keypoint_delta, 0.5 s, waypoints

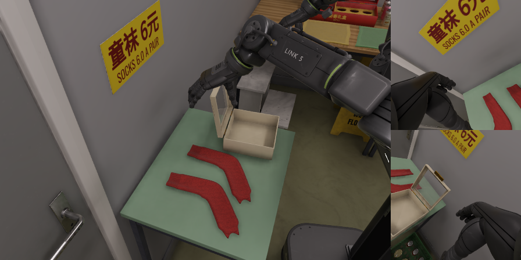R 310 503 978, 0 100 -1, -99 0 13, 81, tips 13 -10 103, 18 89 104, 3 90 105, -11 90 102, -24 88 86. L 33 448 581, 0 100 0, 99 0 -13, 81, tips 13 10 103, 18 -89 104, 3 -90 105, -11 -90 102, -24 -88 86. Base. Camera 819, -2 68 73, 100 3 0

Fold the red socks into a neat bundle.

R499499496500500500500500500 L498501496501500500501500500 B518585461
